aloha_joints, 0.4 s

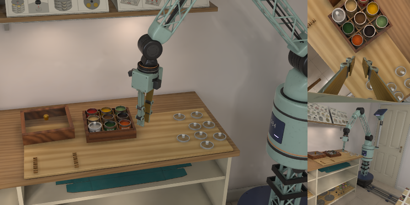R joints 0 39 107 -4 31 50, 794 -16 111, 6 -3 -100, -73 -68 -2, 32. Torso joints 158. Camera 1190 1565 1066, -24 -85 -47, -97 26 2
[0.007, 0.680, 1.865, -0.064, 0.541, 0.864, 0.18, 0.158]

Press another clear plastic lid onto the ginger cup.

[-0.030, 0.604, 2.116, -0.012, 0.415, 0.865, 0.18, 0.158]
